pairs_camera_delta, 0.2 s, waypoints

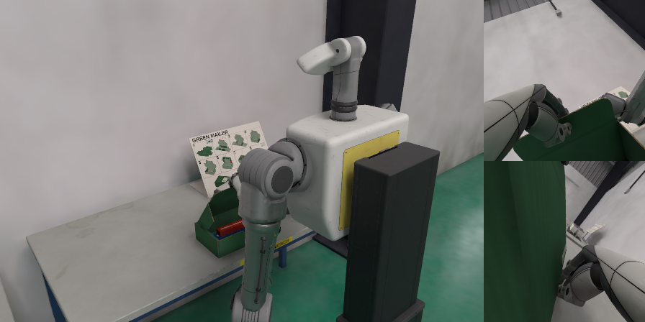R -82 218 1726, -22 95 20, -78 -5 -62, 3, tips 17 41 134, 25 60 136, 6 60 135, -11 61 131. L -8 97 1535, -23 23 95, 37 92 -13, 0, tips 18 -46 131, 24 -60 134, 6 -60 133, -11 -60 131. Base. Camera 1726, -3 -92 -39

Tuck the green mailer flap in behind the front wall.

R: position x=+0 y=+0 z=+0 grip=+1 thumb thumb_x=+0 thumb_y=+0 thumb_z=+0 index index_x=+0 index_y=+0 index_z=+0 middle middle_x=+0 middle_y=+0 middle_z=+0 ring ring_x=+0 ring_y=+1 ring_z=+0 | L: position x=+1 y=-1 z=-1 rotation rx=+0.0 ry=+0.0 rz=+0.1 thumb thumb_x=+2 thumb_y=-22 thumb_z=-10 index index_x=-2 index_y=+16 index_z=-7 middle middle_x=+0 middle_y=+4 middle_z=-3 ring ring_x=+0 ring_y=+2 ring_z=+0 | base forward=+0 left=+0 turn_left=+0.0
